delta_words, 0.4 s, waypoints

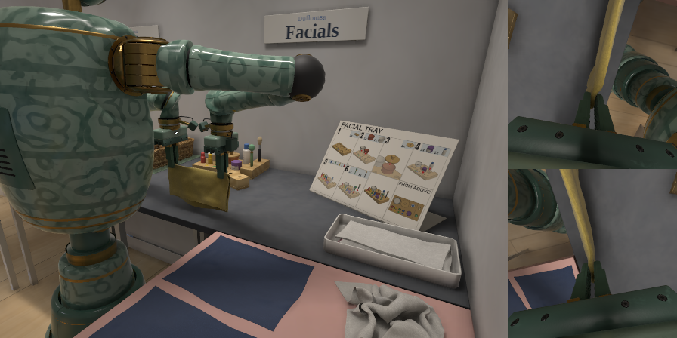R -93 296 860, -1 100 -1, 50 1 87, 8. L -267 296 962, 0 100 1, -50 1 -87, 8. Base. Camera 448, 0 31 95, 100 -1 0

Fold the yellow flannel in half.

R right 0 tipaway 0 close 1 L down 1 near 1 tipaway 0 close 3 B500500500
